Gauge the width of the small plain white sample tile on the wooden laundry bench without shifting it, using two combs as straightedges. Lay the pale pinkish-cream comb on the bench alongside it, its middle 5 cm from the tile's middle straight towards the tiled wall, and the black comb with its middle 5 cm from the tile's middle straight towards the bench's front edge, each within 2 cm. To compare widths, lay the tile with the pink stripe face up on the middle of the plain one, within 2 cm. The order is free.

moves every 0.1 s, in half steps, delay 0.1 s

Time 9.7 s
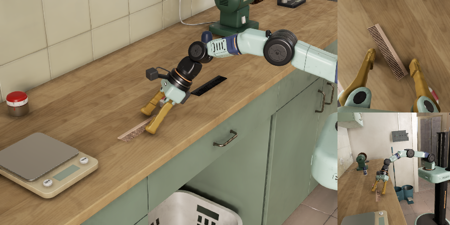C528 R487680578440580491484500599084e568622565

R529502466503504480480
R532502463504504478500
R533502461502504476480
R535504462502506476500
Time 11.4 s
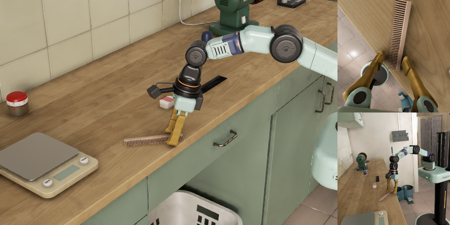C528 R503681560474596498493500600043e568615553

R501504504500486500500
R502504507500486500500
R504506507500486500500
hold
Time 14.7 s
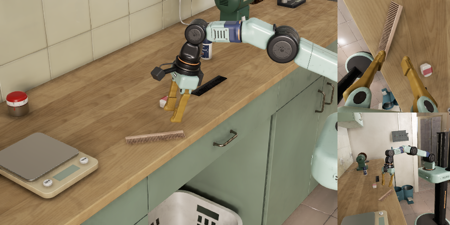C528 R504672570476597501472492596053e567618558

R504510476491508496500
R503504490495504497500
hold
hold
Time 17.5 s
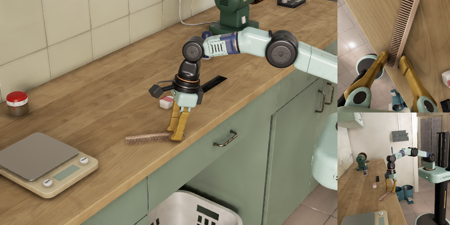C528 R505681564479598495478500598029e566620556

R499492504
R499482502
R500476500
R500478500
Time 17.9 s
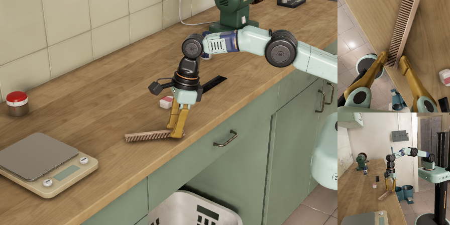C528 R504679565479598496478500598029e566619556

R500486500
R500494500
hold
hold
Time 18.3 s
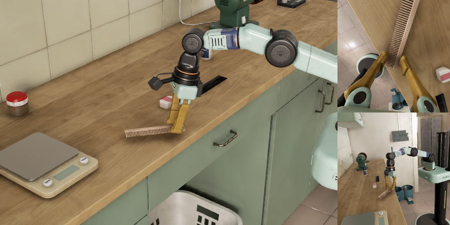C528 R504676565480598496478500598029e566619556

R500498508504496501500
R499494520508492502500
R497490536514486504500
R495488552519482505500
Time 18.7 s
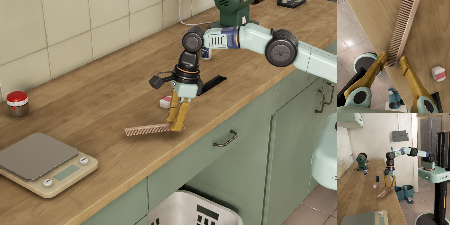C528 R504675567479598498474496596029e566619557

R493486566521478507500
R493484575522476510500
R494484579524476510500
R492486579524476512500
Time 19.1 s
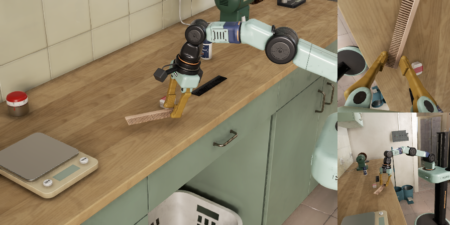C528 R503672582472596509459480589029e567619560

R492488579522476512500
R492488579522476512500
R491490580521476514500
R490494580521476516500
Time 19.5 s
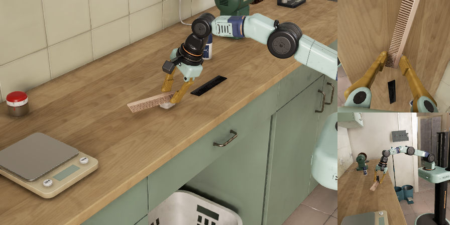C528 R502670596463591517448465577029e570618566

R490496578520476518500
R491498576518476517500
R492502570516476519500
R493504560514478518500
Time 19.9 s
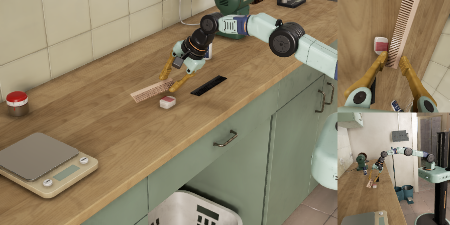C528 R500669615448583521439446559029e573620573

R493504542511484513500
R495504526508490508500
R497502512
hold
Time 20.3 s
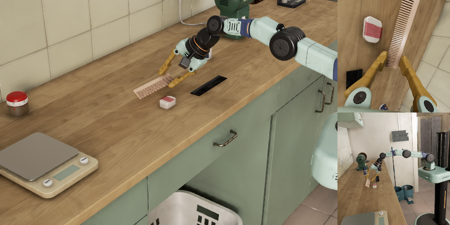C528 R499670623439576521438437548029e575625579

R500500500
hold
hold
R500506500500498500500
R499512502
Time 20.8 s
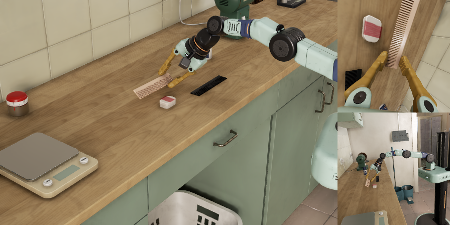C528 R499670623439576521438437548029e575626579

R499520502501498502500
R502524501501496502500
R502522501
R499518502
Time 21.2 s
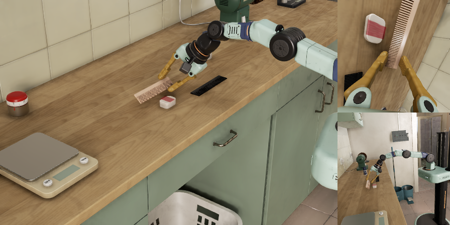C528 R499673623438575520438436546029e575626579

R500512500
R500508500500500500512
hold
hold
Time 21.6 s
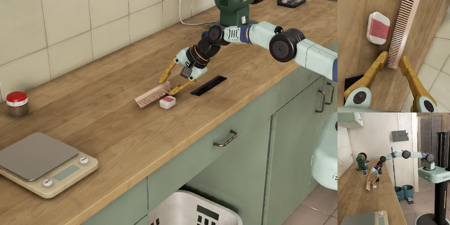C528 R499677624437575520438436545029e575627580

hold
R502504499
hold
hold
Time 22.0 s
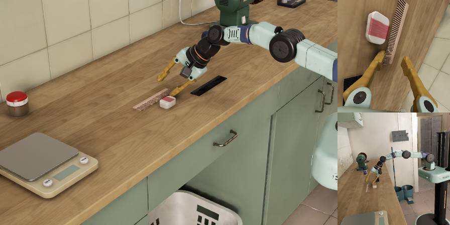C528 R499677624437575520438436545041e575627580

R502498499
R502492499499500498500
R505478497500500492500
R516470494502498484535
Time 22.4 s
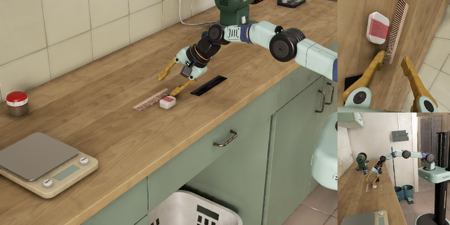C528 R499676624437575520438436546041e575627580

R540468490508496471500
R561470489513494458500
R572478494519492451500
R572488502521490452500
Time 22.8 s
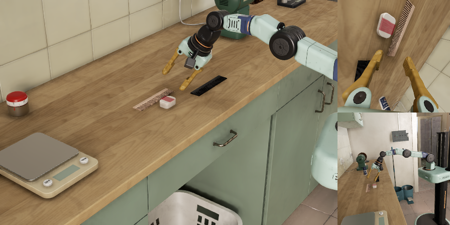C528 R506669622453585523425448540063e574624578

R566498509525488453500
R558502517529484454500
R544508522530482456500
R532512527531480459500
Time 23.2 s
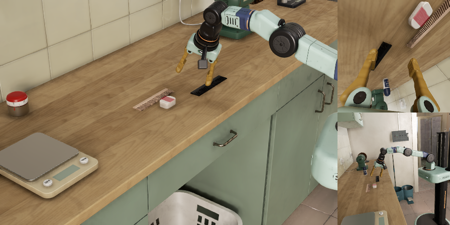C528 R520668624481591536408471525076e573621574

R519516530532480463500
R509518527531480467500
R506514518524484477500
R506510510516490486500
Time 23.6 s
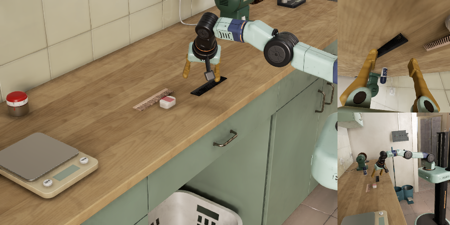C528 R525670629497585553401491509076e570627572

R503504503508494494500
R502502501
hold
R500500500
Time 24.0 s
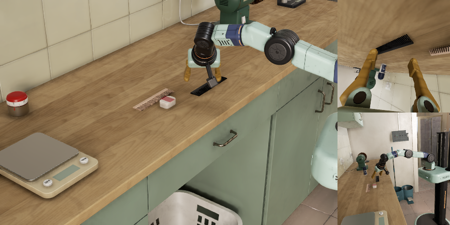C528 R526672631501579561400500501076e570624571

R500502500
R500508500
R502514501
R502522501
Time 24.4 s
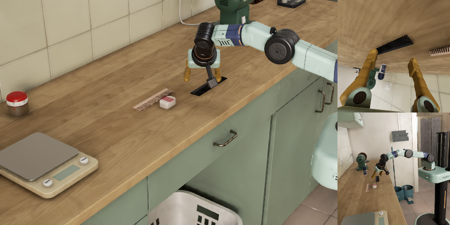C528 R526673631501579561400500501076e570624571

R500526500
R500526500
R500520500
R507514498496500501500
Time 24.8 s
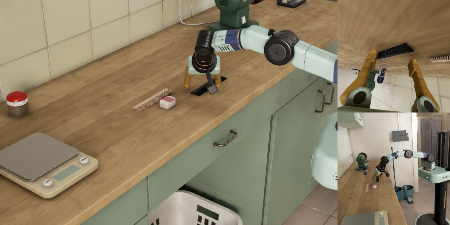C528 R526678631501579561400500501076e570625571

R514510493489500501488
R526506488479502501500
R535502484471502499479
R544502482467502500500
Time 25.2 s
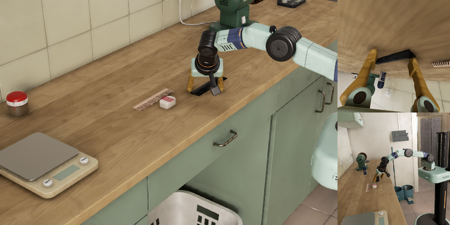C528 R529680630501584555400500502076e571622572

R544504481467502502471
R545504479467502500500
R540506480469502500500
R531504485477502500500
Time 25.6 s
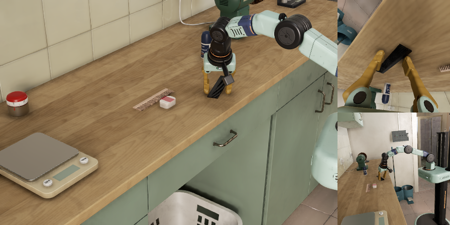C528 R538681626501594533400500503046e577616576

R521504489484502500500
hold
R504504499498502499497
hold
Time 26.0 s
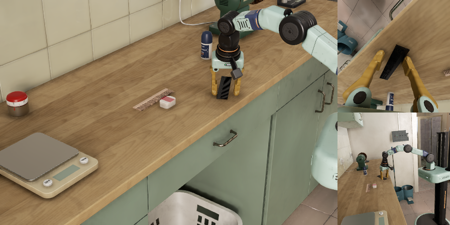C528 R542681623500598521400499504046e580615578

hold
hold
R498504499
hold
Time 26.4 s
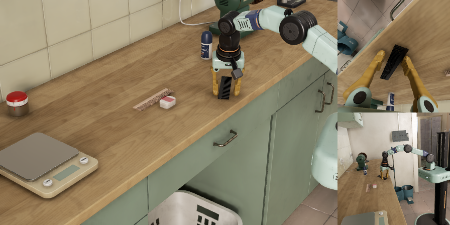C528 R543681623501598521400500505043e580615578

hold
R496504499500506500500
R494504500500512500500
R492506500500516500500
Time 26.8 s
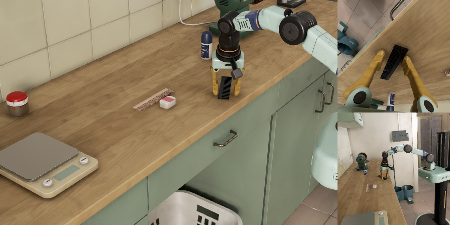C528 R543681623501598521400500506043e579615578

R492506500500514500500
R493506502500508500500
R494506500500504500475
R495506503
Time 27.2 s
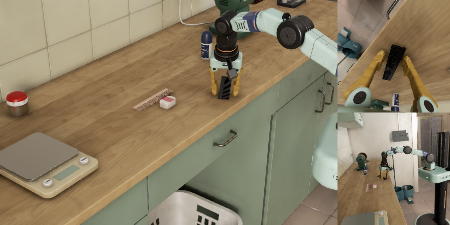C528 R542681623503598520401500515043e578618578

hold
hold
hold
hold
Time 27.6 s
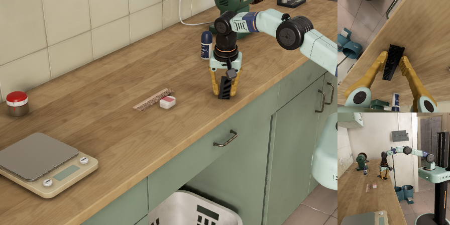C528 R542681623503598520401500515029e578618578

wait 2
R498494501
R494482498
R485462488501504502500
R470450474502510507500
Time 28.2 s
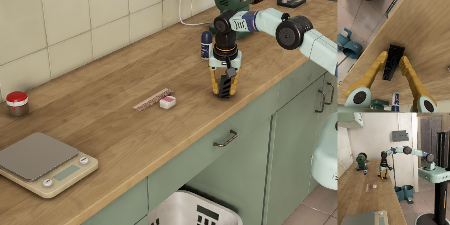C528 R541680623503598520401500516029e578618578

R448456453503516513500
R432470437505524520500
R423482430507528522500
R423490430506528524500
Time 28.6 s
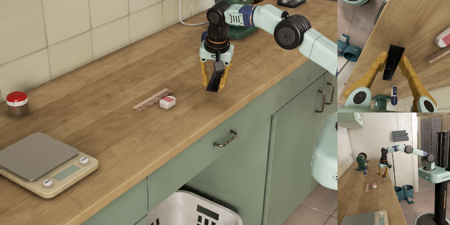C528 R531671614497597523404490527029e575615572

R421498430508528525500
R423502432509530523500
R429508438510528523500
R439510447511526521500
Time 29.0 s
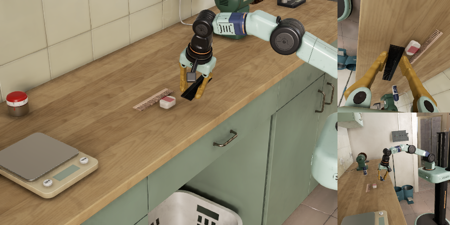C528 R514669599487594531415473546029e570616563

R458510462508520517500
R473508478506512510500
R487504493503506505500
hold
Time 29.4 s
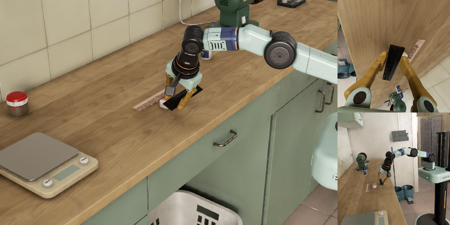C528 R505671590481590540427460555029e565621556

R500500500
hold
hold
R500506500
R500512500
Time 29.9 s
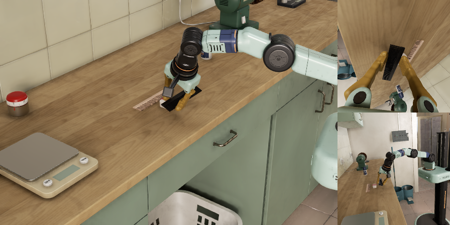C528 R504672590481589540428459556029e565622556

R500520500
R501524498500502500500
R500522500
R500518500
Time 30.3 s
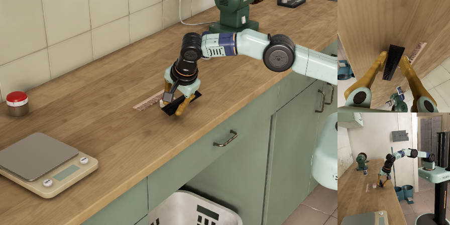C528 R504675590481589541428459556029e565622556

R500512500
R500506500499500502513
R500502500
hold
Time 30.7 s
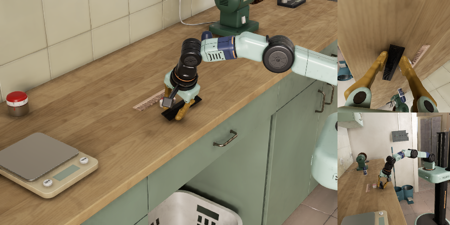C528 R504678590481589541428459557029e565622556

hold
hold
hold
hold
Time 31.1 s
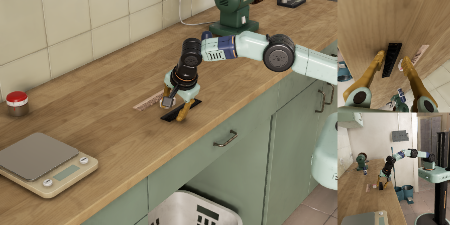C528 R504678590481589541429459557042e565622556

hold
R502494501
R502484501
R501464498
R505446497500500500540
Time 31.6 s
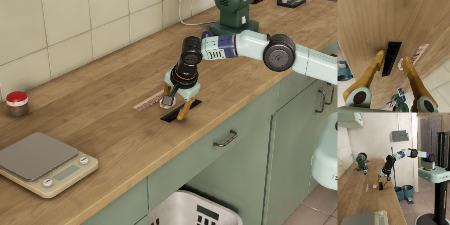C528 R504677590481589540429459557042e565622556

R514432495501500498540
R525424492500500500540
R534430488500500500540
R538444487500500500540
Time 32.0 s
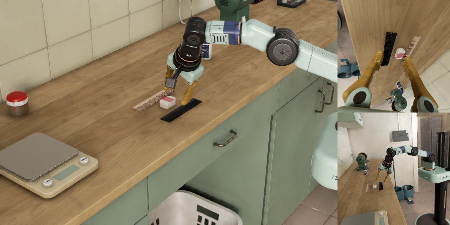C528 R507663589481589540429459557059e568616555

R532464490501500498517
R520480493
R509492496
hold
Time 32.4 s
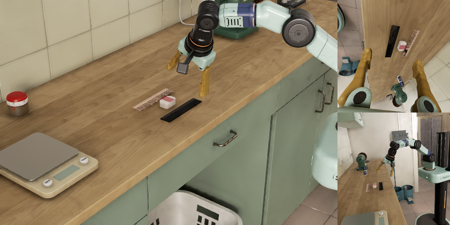C528 R513654586481589541428459556099e574605553

hold
hold
hold
hold
hold
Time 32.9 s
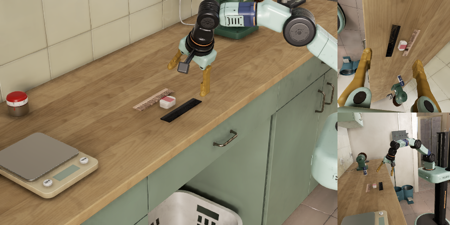C528 R514654586481589541428459557099e574605553

hold
hold
hold
hold
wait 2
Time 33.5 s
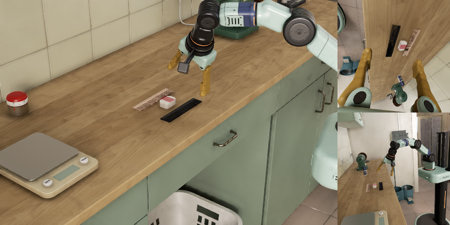C528 R514654586481590541428459557099e574605553

hold
hold
hold
hold
hold
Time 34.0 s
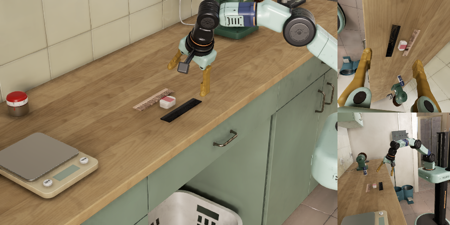C528 R514654586481590541428459557099e574605553

done
